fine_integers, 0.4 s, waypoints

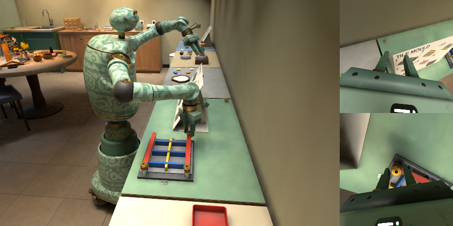R 404 -468 67, 0 0 -100, 49 -87 0, 35. L 556 49 333, 47 -43 -77, -67 -74 0, 40. Base. Camera 220 -1408 652, 9 89 -45, 99 -11 -2
40422,-46790,6679,30375,7962,-8,3500,55583,4877,33259,25616,-9898,9213,4025,0,0,0

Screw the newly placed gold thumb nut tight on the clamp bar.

40480,-46793,6631,31111,4299,-17,1800,55586,4882,33250,25615,-9896,9210,4025,5,-1,1
